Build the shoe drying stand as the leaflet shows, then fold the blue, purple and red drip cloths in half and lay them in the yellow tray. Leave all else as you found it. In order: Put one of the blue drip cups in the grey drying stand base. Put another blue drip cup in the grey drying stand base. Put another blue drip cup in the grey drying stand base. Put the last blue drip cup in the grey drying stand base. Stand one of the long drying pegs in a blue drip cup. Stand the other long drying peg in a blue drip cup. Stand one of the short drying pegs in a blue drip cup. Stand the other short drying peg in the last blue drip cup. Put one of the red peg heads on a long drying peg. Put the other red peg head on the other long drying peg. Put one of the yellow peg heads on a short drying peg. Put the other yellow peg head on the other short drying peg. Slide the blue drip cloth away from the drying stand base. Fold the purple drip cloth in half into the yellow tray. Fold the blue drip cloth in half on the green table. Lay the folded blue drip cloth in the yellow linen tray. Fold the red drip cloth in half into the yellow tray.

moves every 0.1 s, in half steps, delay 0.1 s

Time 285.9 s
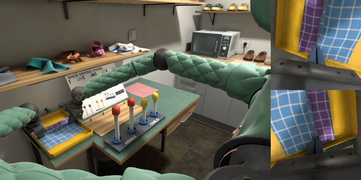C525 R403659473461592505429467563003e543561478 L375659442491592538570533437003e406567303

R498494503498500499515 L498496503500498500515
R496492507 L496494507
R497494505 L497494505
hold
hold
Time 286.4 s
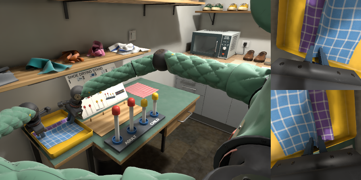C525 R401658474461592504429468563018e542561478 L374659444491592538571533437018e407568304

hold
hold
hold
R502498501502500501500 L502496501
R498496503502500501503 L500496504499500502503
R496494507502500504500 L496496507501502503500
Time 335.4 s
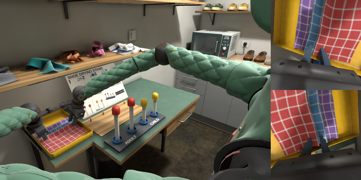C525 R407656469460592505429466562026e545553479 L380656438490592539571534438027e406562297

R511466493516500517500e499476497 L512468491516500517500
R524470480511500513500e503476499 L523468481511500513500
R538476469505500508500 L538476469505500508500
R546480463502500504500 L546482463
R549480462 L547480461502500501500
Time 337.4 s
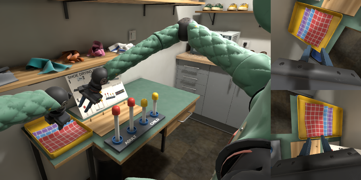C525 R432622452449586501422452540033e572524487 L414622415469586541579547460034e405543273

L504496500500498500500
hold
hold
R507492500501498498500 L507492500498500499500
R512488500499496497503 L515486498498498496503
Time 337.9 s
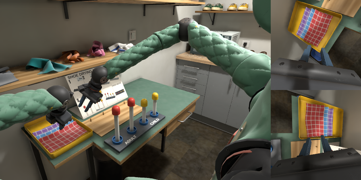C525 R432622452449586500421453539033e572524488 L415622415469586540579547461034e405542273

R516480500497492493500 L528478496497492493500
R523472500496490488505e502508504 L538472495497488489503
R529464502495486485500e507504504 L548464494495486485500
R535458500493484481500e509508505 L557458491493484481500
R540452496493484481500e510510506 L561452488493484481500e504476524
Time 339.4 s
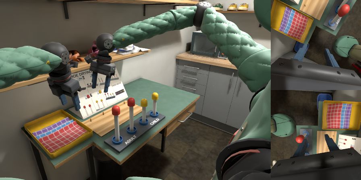C525 R462588439482597486412490547059e590506486 L441588400502597523588509453060e408530265

R581478475498518492508e542480497 L532486456493518496508
R579480474498516492500 L531486458493516496500
R578480475499516490507 L530486459493516496507
R578484480501512491500 L534488460492518498500e501498491
R581488482501504494508 L538490457493520500508e502494492
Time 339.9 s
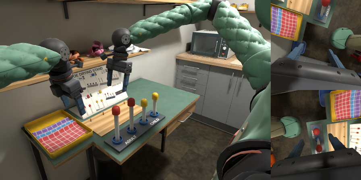C525 R483583432487598487421498561082e605499485 L448585388509598516579503439083e409530258

R583492487503492495500 L547492458495520501500
R584496493503482495507e551510508 L555496461496522502507
R586498494505478496500 L556498462495522504500
R583498495504478498507 L555498463495522504507
R581498494505478496500 L553498462495522504500
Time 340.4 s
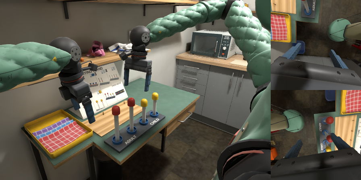C525 R506582429492599489416499554097e622499486 L461584377510599510565501424098e410529254

R579496494505478496504e551516505 L551498463495520504504e501492506
R567496494504482498500e543514503 L544496466496518502500e504490505
R553498495502486497500e531514503 L536496473499514502500
R534498495502490497500 L523498481499508502500
R521498496501494498500 L513498489497506501500
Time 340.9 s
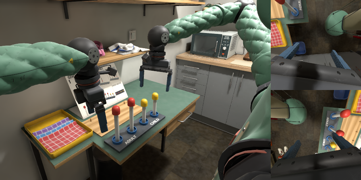C525 R525582427496600491408499539108e638503487 L473584368508600505550501414109e410526254

hold
R503498499
L502498497
R502496497
hold
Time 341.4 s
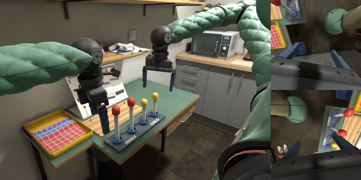C525 R527582427497600492407500536108e640504487 L475584367508600504548500412109e410526255

hold
R499498497 L501498498
R500498496
hold
hold
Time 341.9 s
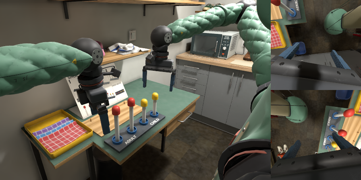C525 R527582427497600492407500536108e640504487 L475584367508600504548500412109e410526254

L502498497
hold
hold
hold
hold
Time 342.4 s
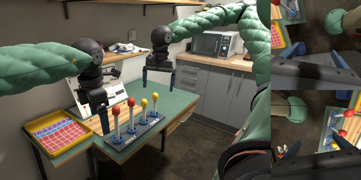C525 R527582427497600492407500536108e640504487 L475584367508600504548500412109e410526254

hold
hold
hold
hold
hold
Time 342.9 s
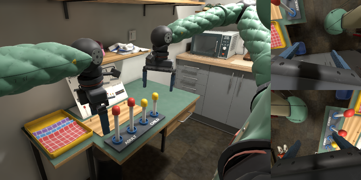C525 R527582427497600492407500536108e640504487 L475584367508600504548500412109e410526254

done
